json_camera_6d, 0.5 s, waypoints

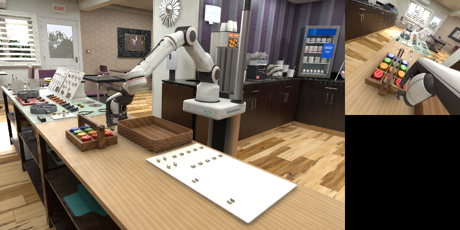R -307 52 1169, -20 96 18, -58 -26 77, 5, tips 21 47 177, 23 85 178, 9 62 105, -14 57 94, -30 56 84. Base. Camera 1248, 3 -97 -25
{"arm": {"position": [-0.307, 0.052, 1.169], "rotation": [-0.792, -0.052, -0.609, -0.577, -0.263, 0.773], "gripper": 0.005, "thumb": [0.021, 0.047, 0.177], "index": [0.023, 0.085, 0.178], "middle": [0.009, 0.062, 0.105], "ring": [-0.014, 0.057, 0.094], "little": [-0.030, 0.056, 0.084]}, "base": [0.000, 0.000, 0.000]}

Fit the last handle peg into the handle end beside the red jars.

{"arm": {"position": [-0.306, 0.053, 1.171], "rotation": [-0.793, -0.048, -0.607, -0.577, -0.263, 0.774], "gripper": 0.000, "thumb": [0.021, 0.053, 0.177], "index": [0.023, 0.079, 0.178], "middle": [0.009, 0.061, 0.105], "ring": [-0.014, 0.057, 0.094], "little": [-0.030, 0.056, 0.084]}, "base": [0.000, 0.000, 0.000]}
